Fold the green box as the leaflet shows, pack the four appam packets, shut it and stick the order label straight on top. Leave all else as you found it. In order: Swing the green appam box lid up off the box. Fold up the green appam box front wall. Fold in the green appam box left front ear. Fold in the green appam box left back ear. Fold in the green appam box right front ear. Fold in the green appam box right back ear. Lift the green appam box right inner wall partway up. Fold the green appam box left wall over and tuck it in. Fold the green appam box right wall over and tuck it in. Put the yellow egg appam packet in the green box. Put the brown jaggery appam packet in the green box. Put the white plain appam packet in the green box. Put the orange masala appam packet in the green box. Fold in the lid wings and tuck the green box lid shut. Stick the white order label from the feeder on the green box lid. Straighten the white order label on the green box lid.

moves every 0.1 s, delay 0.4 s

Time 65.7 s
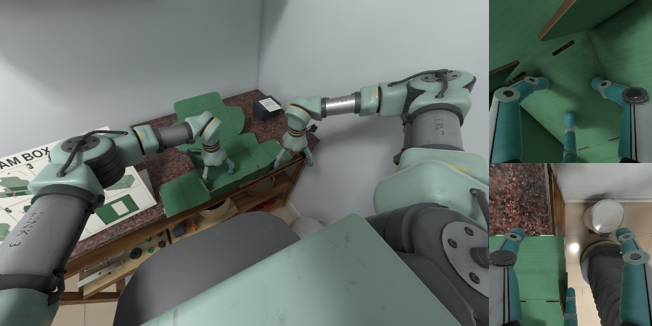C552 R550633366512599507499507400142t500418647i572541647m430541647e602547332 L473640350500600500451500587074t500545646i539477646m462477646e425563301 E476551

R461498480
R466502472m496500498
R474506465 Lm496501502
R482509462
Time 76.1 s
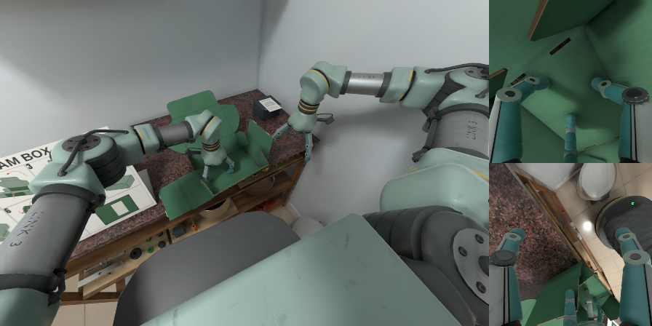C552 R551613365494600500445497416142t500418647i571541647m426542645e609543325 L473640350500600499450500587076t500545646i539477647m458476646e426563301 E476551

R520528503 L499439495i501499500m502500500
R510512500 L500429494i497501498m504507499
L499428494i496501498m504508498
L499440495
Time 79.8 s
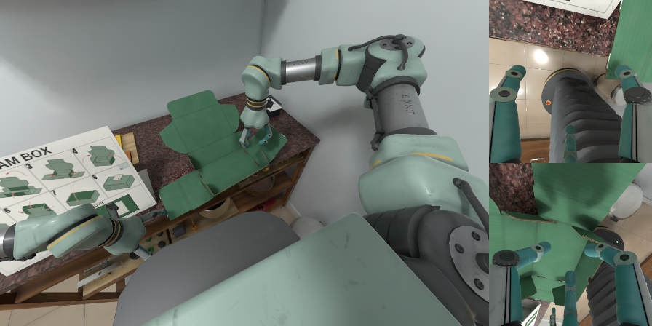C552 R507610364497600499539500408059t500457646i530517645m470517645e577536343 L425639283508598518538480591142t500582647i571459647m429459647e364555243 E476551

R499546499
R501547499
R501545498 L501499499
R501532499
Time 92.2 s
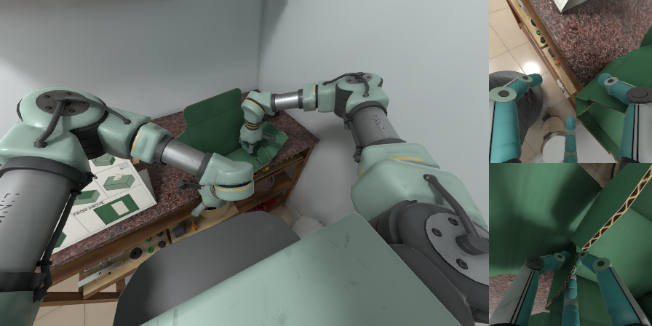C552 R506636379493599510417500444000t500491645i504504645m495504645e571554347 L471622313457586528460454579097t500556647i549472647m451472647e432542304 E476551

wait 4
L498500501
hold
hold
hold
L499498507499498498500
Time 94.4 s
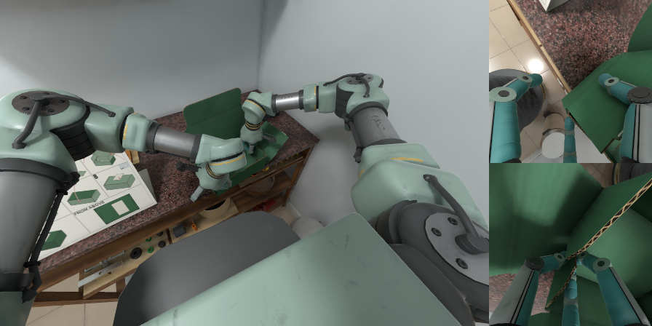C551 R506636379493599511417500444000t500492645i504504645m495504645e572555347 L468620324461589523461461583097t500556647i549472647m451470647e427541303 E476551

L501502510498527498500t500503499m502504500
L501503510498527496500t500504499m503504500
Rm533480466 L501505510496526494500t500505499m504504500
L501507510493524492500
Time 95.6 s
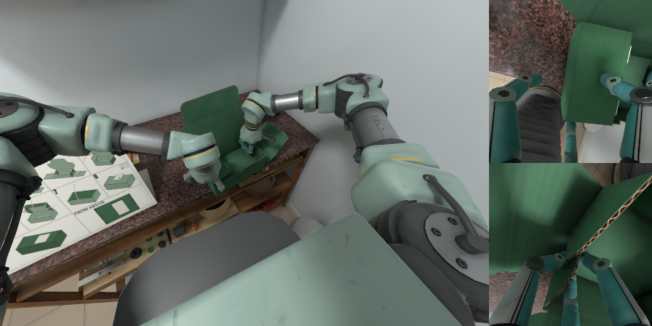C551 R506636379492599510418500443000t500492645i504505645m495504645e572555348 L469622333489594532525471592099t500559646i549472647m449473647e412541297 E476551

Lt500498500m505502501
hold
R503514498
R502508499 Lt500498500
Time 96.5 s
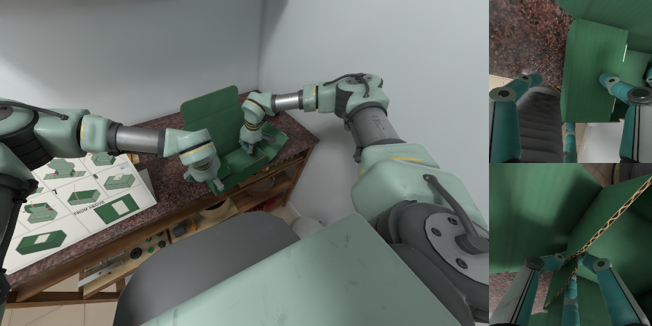C551 R506636379493599510418500443000t500492645i504505645m495504645e572555347 L469623333493595531527472592098t500558647i549472647m450471647e411542297 E476551

L498513500480508496500m502502500
L497512497485512497500t500501500
L497510494491516499500m501501500
L496508492496520500500
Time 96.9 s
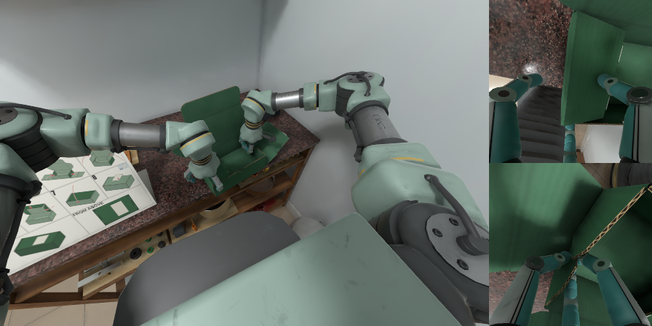C552 R506635377494599509418500443000t500492645i504504645m495504645e572553346 L469625333496598517529485594095t500555647i549472647m453472647e411544295 E476551

L497507492499523500500m501500500
L496506494501524500500m500499500
L496506496501524500500
L494505499501524500500m498499500
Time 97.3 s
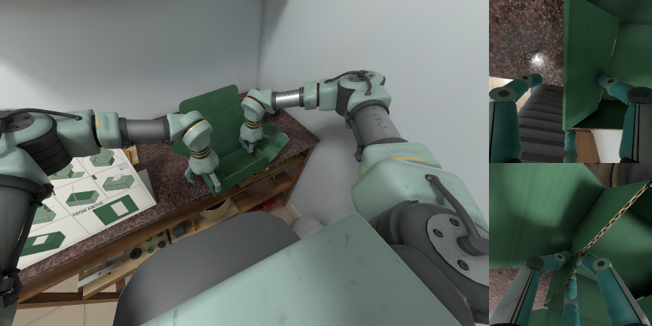C552 R507634377494599509418500443000t500492645i504504645m495504645e572553346 L468629333500600500539500592095t500556647i549472647m453473647e413547296 E476551

L492504503501524500500
L491503504500520500500m498499500
L493502503500513500500
hold
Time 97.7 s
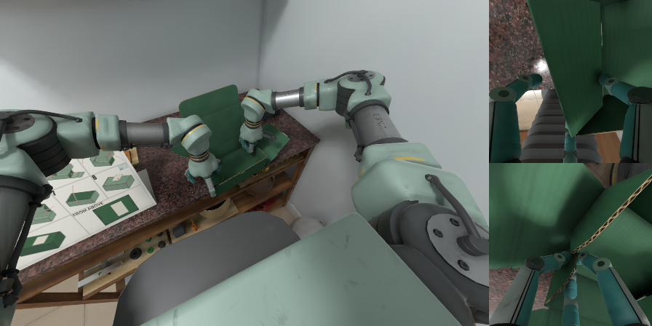C552 R507634377494599509418500443000t500492645i504504645m495504645e572553346 L467631331500600500561500579096t500557647i549472647m453473647e412547296 E476551

hold
Lt500498500
hold
hold
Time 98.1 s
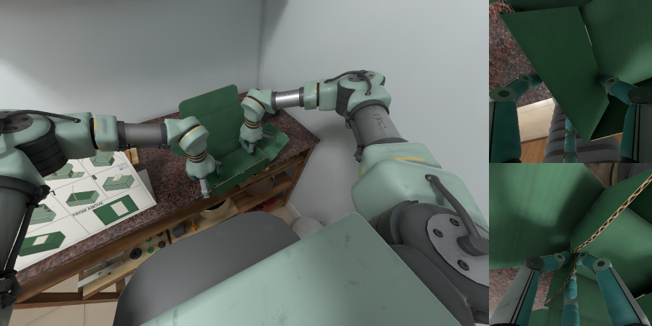C552 R507634377494599509418500443000t500492645i504504645m495504645e572553346 L465632333500600500577500564097t500557647i549472647m452472647e411547296 E476551

Lt500499500i483510500m517510500
Li488507503m511507503
Lt500480500i490506503m510506503
Lt500475500i490506502m510506502
Li488507501m512507501
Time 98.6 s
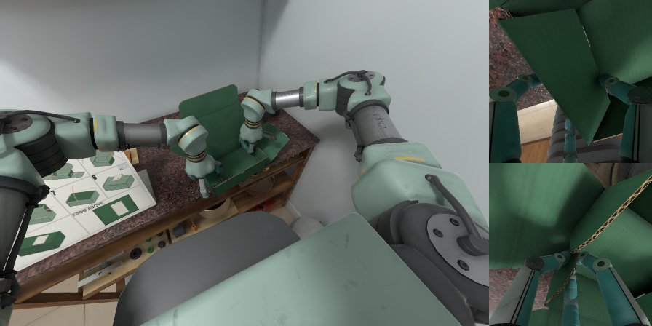C552 R507634377494599509418500443000t500492645i504504645m495504645e572553346 L465633333500600500578500562097t500557647i549472647m451472647e411547296 E476551

Li486508500m513508500
Li486508499m513508499
Li486508497m514509497
Li487507496m514510496
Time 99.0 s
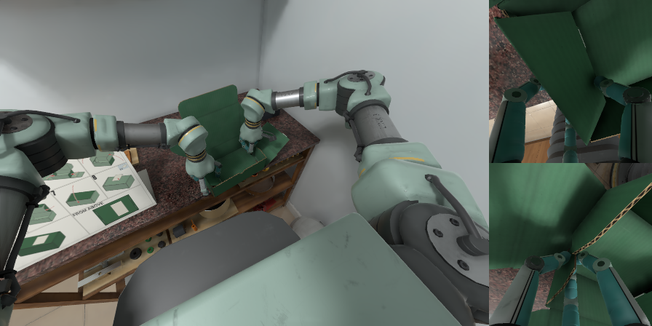C552 R506634377494599509418500443000t500492645i504504645m495504645e572553346 L465633333500600500578500562068t500544647i535480650m465480650e411547296 E476551

Li485509495m515512495
Li486510494m514512494
Li487510494m513513493
Li490510494m513513492
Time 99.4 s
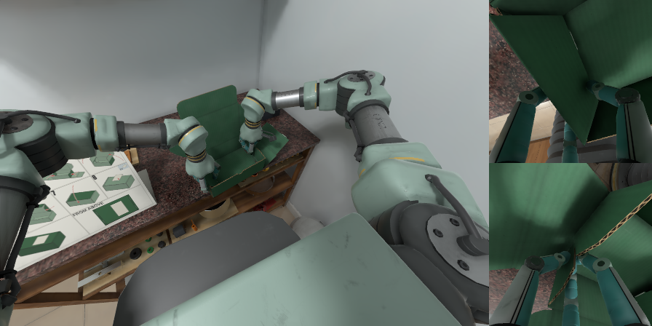C552 R507634377494599509418500443000t500492645i504504645m495504645e572553346 L465633333500600500578500562040t500536647i519488649m478486650e411547296 E476551

hold
Li507495502m497496501
Li511490504m494491503
R501496496t500519489i477485482m523487482 L500498499501500499500t500498499i502497502m503500501
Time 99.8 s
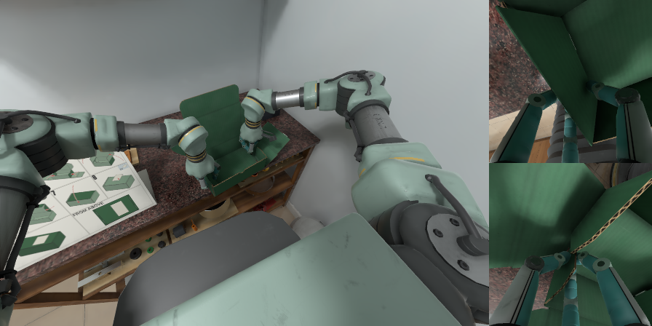C552 R507634377494599509418500443000t500492645i504504645m495504645e572553346 L465633333500600500578500562019t500536647i506496645m491495646e411547296 E476551

R505489493t500503499i495497498m504497498 L499498498502501498500i501500500m503503500
R509478490t500499500i501501500m499500500 L498498498503501497500m505505499
R510464487t500498499i502501499m498501499 L498499498503501496500t500496499i495503498m505505497
R510453486t500498499i503501499m498501499 L498499499504501495500t500482494i481511487m519514485
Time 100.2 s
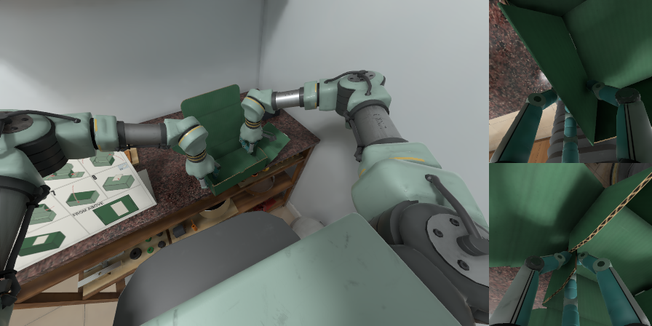C552 R507634377494599509418500443000t500492645i504504645m495504645e572553346 L465633333500600500578500562023t500536647i510494646m491493646e411547296 E476551

R508448487t500495499i507503499m495503499 L498499499504502495500t500470488i469518474m531520471
R506453487500493499500t500484500i517508501m487507501 L499499499504502495500t500466484i467519467m534522464
R502467483500476498500t500476500i523511501m481511501 L498498499504502495500t500470486i468516470m532519467
R499482478499458496500t500474501i525513501m476514501e501483498 L499498499504501495500t500471486i468515471m533518468
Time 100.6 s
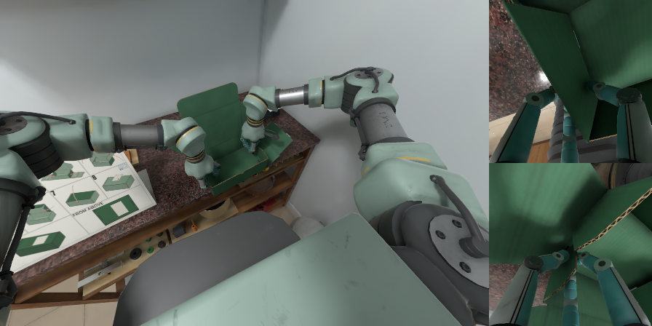C552 R509630375494599509418500443004t500488646i505506646m492505646e575550345 L465632333503600502579497561023t500537647i510494646m493493648e409547294 E476551

R497492474499446495500t500474500i525513500m475514500e495485500
R496495472499440495500t500475501i524513501m475515500 Lm534516468
R496496471499438495500t500474500i524514500m475514499
R496497471499438495500t500484500i518510500 L500499498t500473486i468514471m534516467
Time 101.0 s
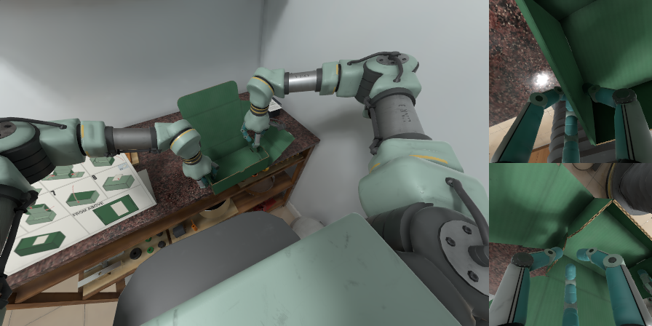C552 R511615371494599509422500438032t500473646i520512646m481511646e580542343 L465633333508600506580490560008t500527645i505501642m496500644e405549293 E476551

R496497471499438495500i510506499m490506499 L500501498500500500500
R496498472499438496500t500498500i506503499 L499503498499500501500
R496499475500437498500i508501499 L498505499
R495500479501437501500i511501498 L498506499499500501500m533515468
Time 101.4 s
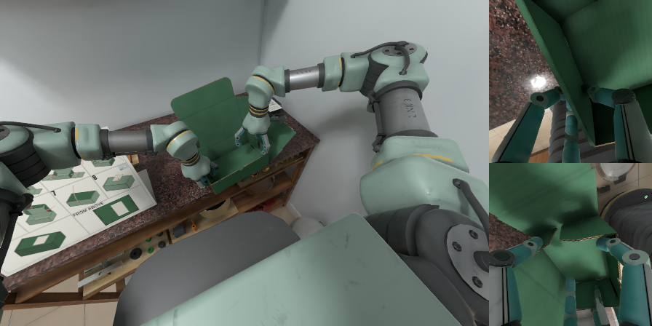C552 R510614363495600504471503404100t500440647i549528647m451529647e579538342 L465633333511599508580487559008t500527645i505502642m496501644e403550291 E476551

R493501483502438505500i514502498e501496499 L498507498499500502500m534514468
R492502486503439508500i515503497 L498506498
R491502488503439510500i514504497
R490503489503439511500i501501500 Li468511472
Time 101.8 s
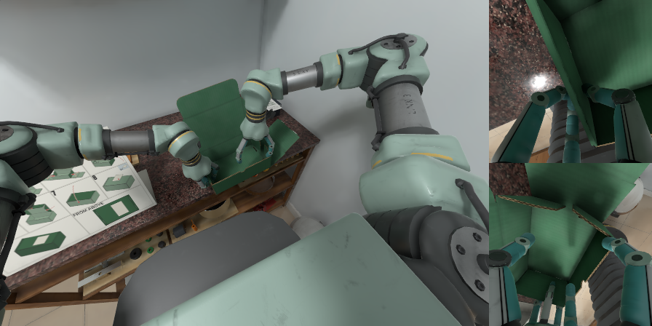C552 R509614355497600501537502407115t500432647i551533648m441534646e577535343 L465633333510599508580487559009t500526645i505505642m496504643e404550292 E476551

R490504489503439511500i496500501 Lt500474486
R489504490502440511500i494499501
R489503490502440512500
R487508489502446511500
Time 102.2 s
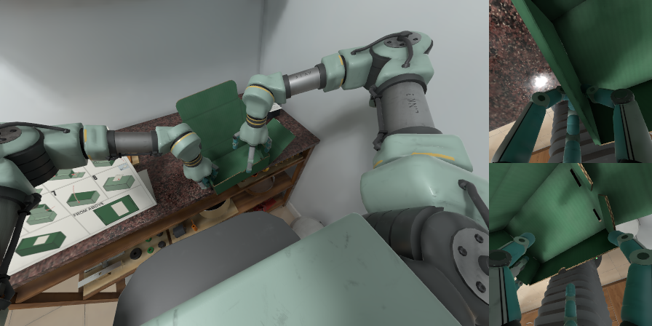C552 R506615350490600500586508450124t500432647i564535645m441534646e578534342 L465635334508599507580489559009t500525645i505505641m496504643e405551293 E476551

R482520486502463508500
R477534482501480504500e474518511
R473543480e469523512
R473544480
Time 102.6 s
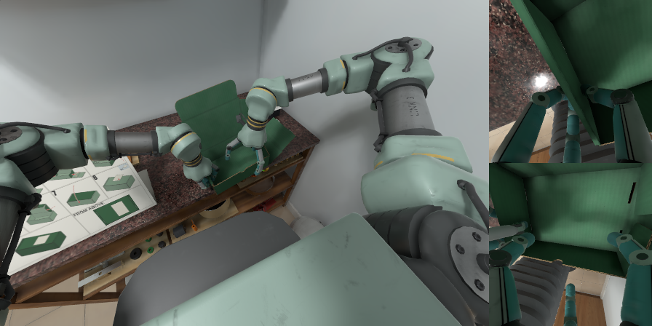C552 R503616347481598492597520512122t500431647i560534646m441534646e580537342 L465635334508599507580489559009t500525645i505505641m496504643e405551293 E476551

R477540481
R482532485
R487525489
R491518492
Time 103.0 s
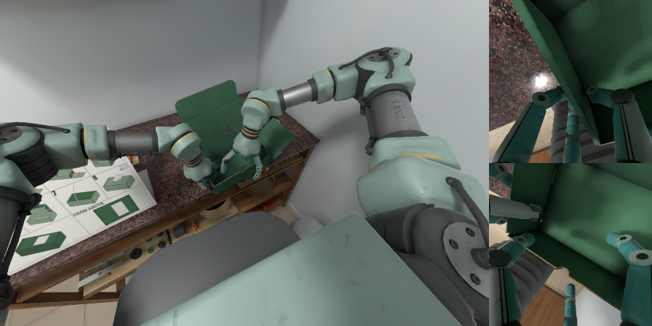C552 R496625343478597487587526542121t500431647i560534646m441534646e574542345 L465635334508599507580489559009t500525645i505505642m496504643e405551293 E476551

R495511494
Ri500499501 Li467512471
hold
Rt500496499
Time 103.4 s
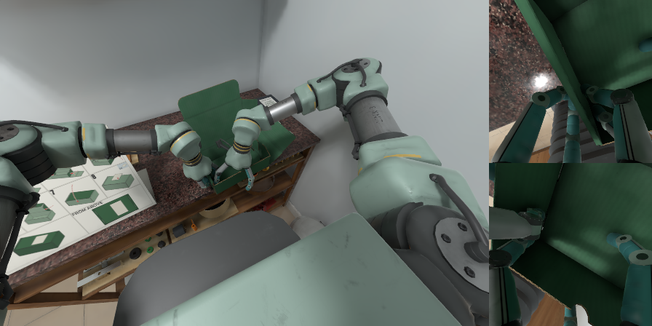C552 R490635338478597487587526543121t500431647i560534646m441534646e567548347 L465634334508599507580489559008t500525644i505505642m496504644e405550293 E476551

hold
Rt500495499i499497502
L500500499499501500500t500484493i478508485m523509483
Rt500494499 L503499503498504502500t500497499i496502498m504502498
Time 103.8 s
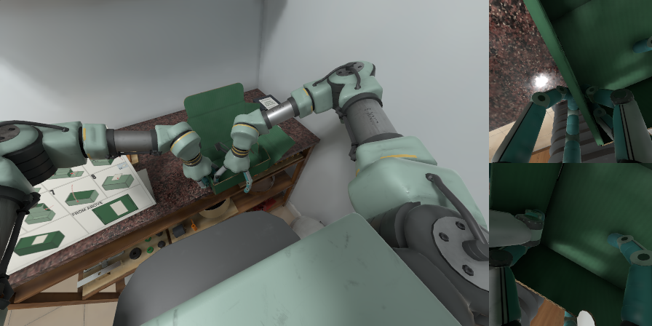C552 R489637338478597489587525542120t500435647i560536646m441534646e565549348 L464634334508599507580490559008t500524644i505504642m496504644e405550293 E476551

Ri499496502 L505497507496507505500t500501500i501500500m499500500
Rt500493499 L507495510495509507500t500503500i502499500m498499500
Rt500492499 L507489511496508506500t500504500i503500499m498500499
L506476509498506503500t500506501i507497500m494498499
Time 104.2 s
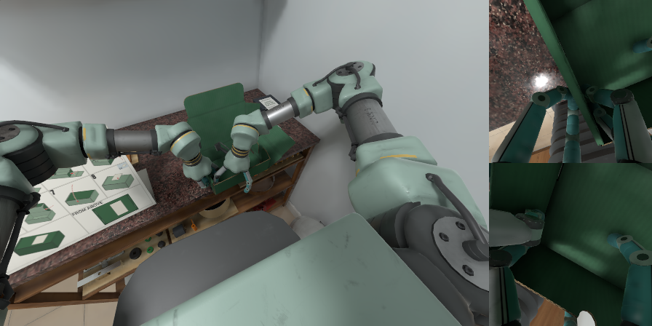C552 R489637338478597490587525543120t500434647i559536646m441534646e565549348 L464634334508599506580490559008t500525644i505504642m496504644e405550293 E476551

Rt500491498i499495501 L503463506i516492501m485492499
Rt500491498 L502453502502502498500t500502502i518491502m483491499
L501453500503501497500t500499501i516491501m484491499
Rt500492498 L502462500503500496500t500496501i511493501m489493500
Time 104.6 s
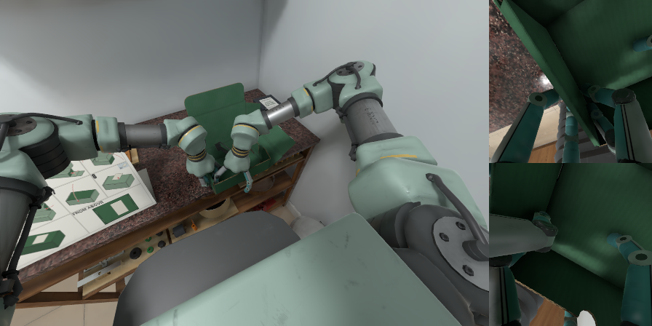C552 R489637338478597490587524542119t500434647i559535647m441534646e565549348 L466634336502600501585498553012t500527644i507499644m493498646e412548297 E476551

L505475502502500496500t500495500i505496500
L509488504i497501500m502501501
Rt500495499i498500501 L511497506501500498500t500498500i494503500m506503501
L508506504i494503500
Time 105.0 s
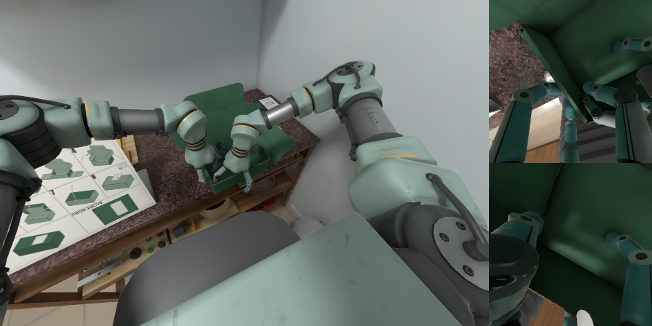C552 R489637338478597490587524542121t500431646i559533647m441534646e565549347 L466622337502600502586497550040t500531646i524488646m476487645e412540296 E476551

Ri498501501 L504512502
Rt500497500 L500514500m502501500
Ri498502502 L499515499
Ri498503502 L499515499
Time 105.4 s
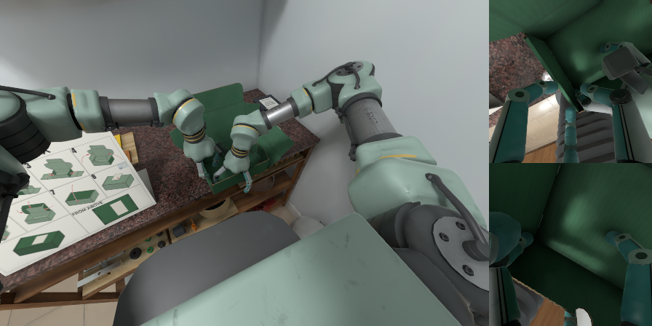C552 R489637338478597490587524543122t500430646i560532646m441534646e565549348 L469616338505600503586494550041t500526646i526486646m474485646e412537295 E476551

Rt500497499 L499515498i500497501
Rt500497500i497503501 L498511498i500496502m500496501
Rt500498499i497504500 Li501494503m500495502
Li502493503m499494502
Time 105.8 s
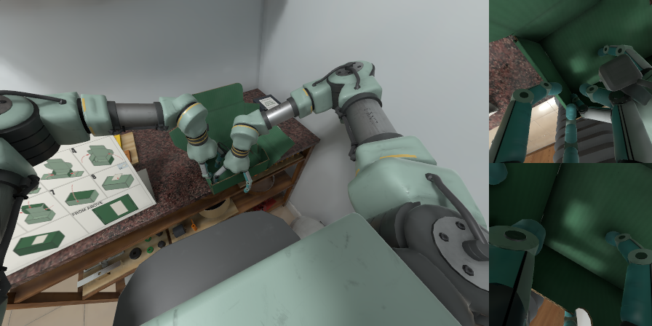C552 R489637338477597490587525543122t500430646i560532647m441534646e565549348 L470620339506600504586493550033t500525646i522490645m478489646e413540296 E476551

Li502492502m499493502
Rt500498500i497505500 Li502491502m499492502
Rt500498500 Li503490502m499491502
L496503497i503489502
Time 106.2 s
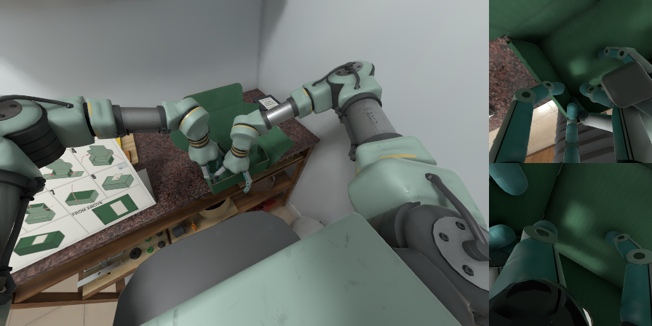C552 R488637338477597490587525543122t500430647i560532647m441534646e564549348 L470622340506600504586493550031t500525646i521492646m479491646e413542297 E476551

Ri497506501 L497498498499501500500i503488502m499490501
Rt500498500 L497492499
L498486501500502500500t500501501i504489502m498492501
Rt500499500i499509500 L499483501
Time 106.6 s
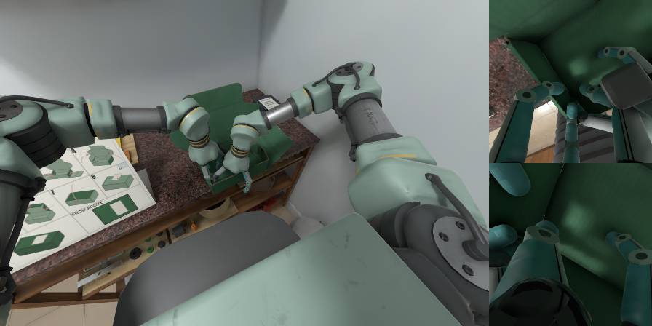C552 R488637338477597489586526543121t500431646i560533646m441534646e564549348 L470622340506600504586493550031t500525646i521491646m479491646e413542297 E476551

L497484500m499497501
Ri500510499 L495487499i502495500
Ri501511499 L492489498500500500500t500503500i501497500m500502500
L492492497i500499500m501505499
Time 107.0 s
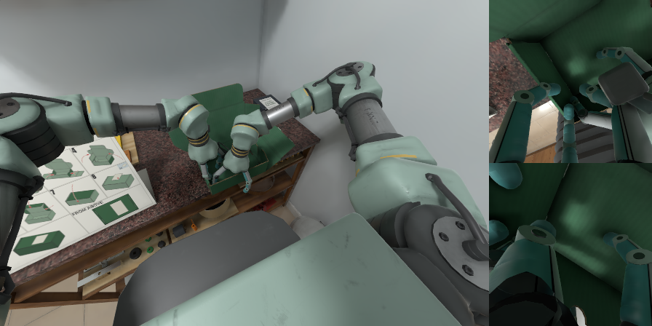C552 R488636338476597489586526544119t500431647i557531647m441534646e565549347 L470621340506600503587493549036t500524647i522485647m478483647e414541297 E476551

Ri501511499 Li499506499m501505499
Ri501511499 L497497498t500499500i498507499m501504499
Rt500498500i502511499 Li498506499
Ri502512499
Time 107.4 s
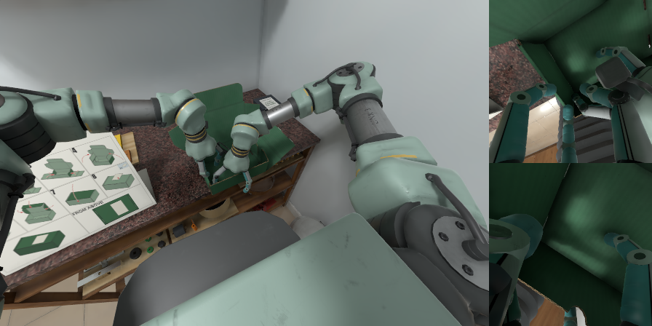C552 R488636337476596489586526544119t500432647i558532647m441534646e566549348 L469617340506600504587493548042t500526647i524480648m477482648e413538296 E476551

hold
hold
Ri503512498
Rt500497499i503512498
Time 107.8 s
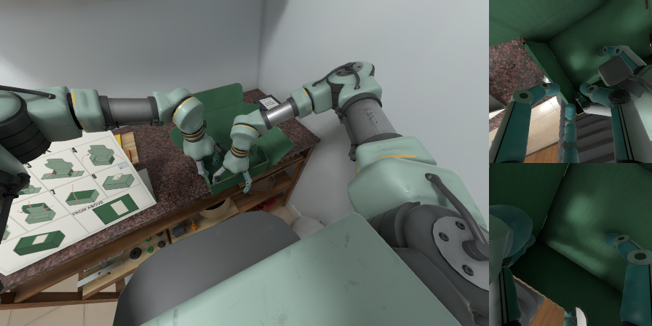C552 R488637337477597489586526544119t500432647i558533647m441534646e565549348 L468616340506600504587493548036t500526647i522486647m478487647e412537295 E476551

Ri503512498 L501499498
hold
Rt500498499
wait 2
Ri503511499 L488499495498502503500
L479500491497503506500
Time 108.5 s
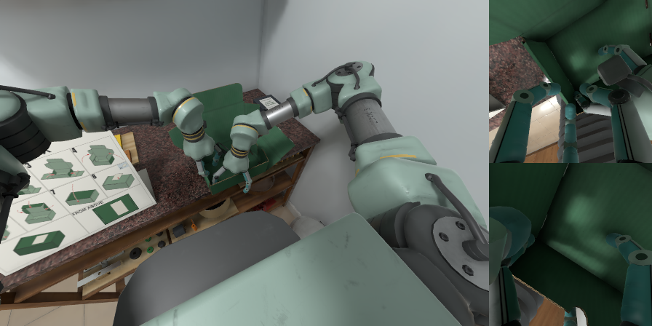C552 R488637337477597489586525544121t500431647i559534646m441534646e565549348 L468616339506600504587493548035t500525647i522487647m478487647e412537295 E476551

Rt500498500 L478504490497503506500
L485511493
L493520496
Ri503509498 L498526499
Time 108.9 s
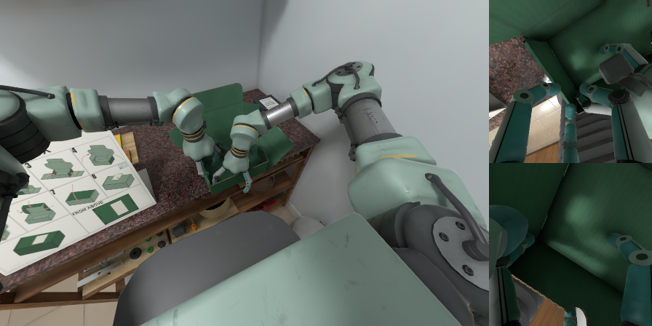C552 R488637337477597489586525544121t500432646i559535646m441534646e565549348 L467616339505600503588495548035t500525647i522487647m478487647e412537295 E476551

Ri503508499 L500529500501500499500
L500529499502500496500
L499526499503500493500
Rt500498500i502507499 L498520498504500492500
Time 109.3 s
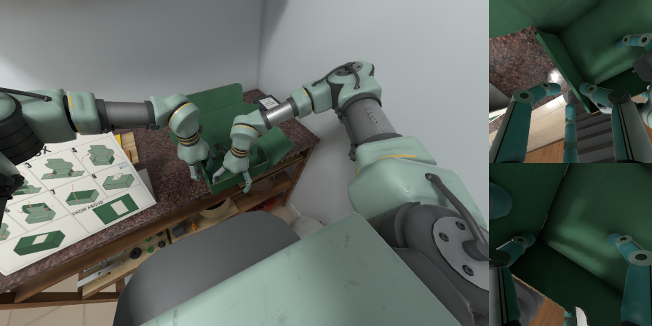C552 R488637337477597489586525544121t500432646i559536647m441534646e565549348 L462620337500600501589499546035t500525647i522487647m478487647e410537295 E476551

L498513498504500493500
hold
Ri502506499
hold
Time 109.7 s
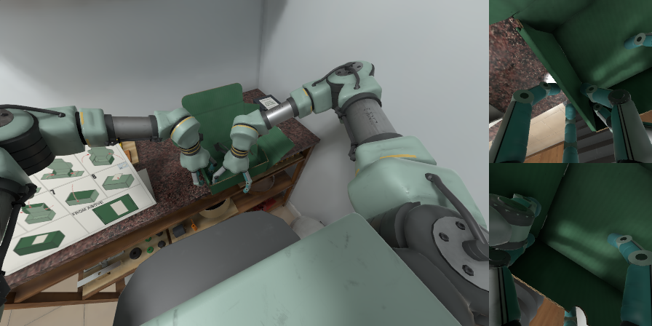C552 R488637337477597489586525544122t500431646i560536647m441534646e565549348 L462629337504600502589495546035t500525647i522487647m478487647e409544295 E476551

Ri501505499
Rt500499500i501505500
Lt500495500i496503500m504502500
Ri501504500 Lt500494500m505503500
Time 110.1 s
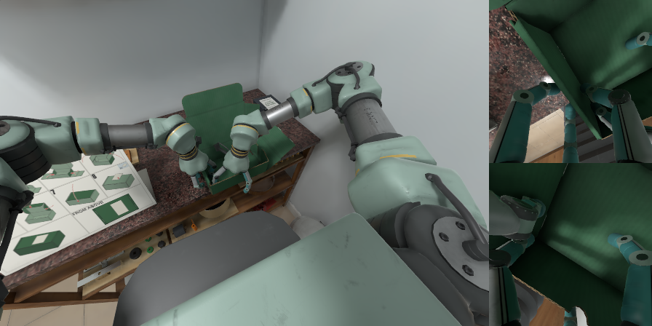C552 R488637337477597489586525544122t500431647i560536646m441534646e565549348 L462632337509599505588489546035t500526647i522487647m478487647e405548293 E476551

Ri500504500 Lt500499500i495503500m505503500
Rt500501500 L499499499500500499500t500500499i495503500m505503500
Li495503500m505503500
Ri500504500 L499499499501500498500i495503500m505503500
Ri500503501 Li495503500m505503500
Li495503500m505503500
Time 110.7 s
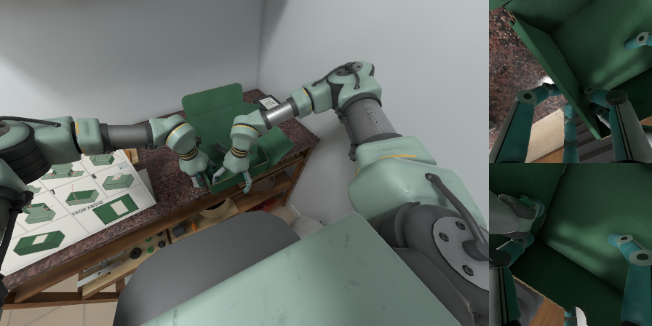C552 R488637337477597489586525544123t500430647i560536646m441534646e565549348 L462631337509599505588489546028t500523648i519489647m482490647e405548293 E476551

L500499499501500499500i495503499m505503499
Ri499503501 L500501499i495503499m505503499
L500503499500500500500i495503500m505503500
Ri499503500 L499505500499500501500m504502500
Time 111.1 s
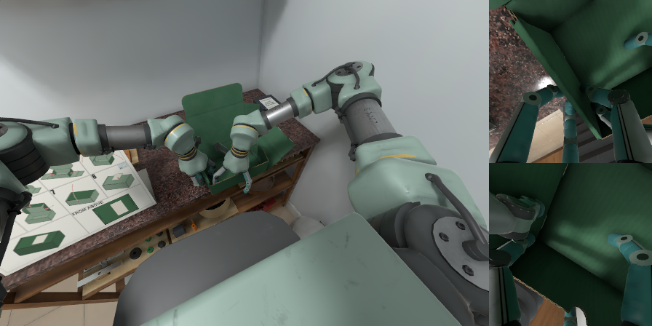C552 R488637337477597489586525544122t500432647i560535646m441534646e565549348 L462632337511599506588488546020t500525647i513492647m488493647e404548292 E476551

L499506500t500498499i499501499m501501499
Ri499502500 L500506499499500502500t500486494i485508489m515509489
L500506499499500502500t500474487i472516475m528516475
Lt500469482i466519465m535519465
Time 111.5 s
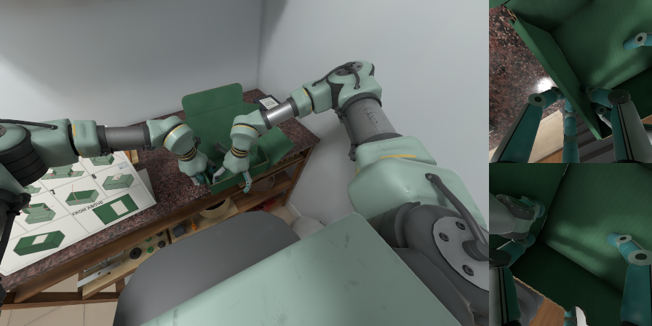C552 R488637338477597490586525544121t500432647i560535647m441534646e565549348 L462632337512599507588487545012t500525647i508496647m493496647e403549292 E476551

Lt500473484
Li467518467
Ri498501501
hold
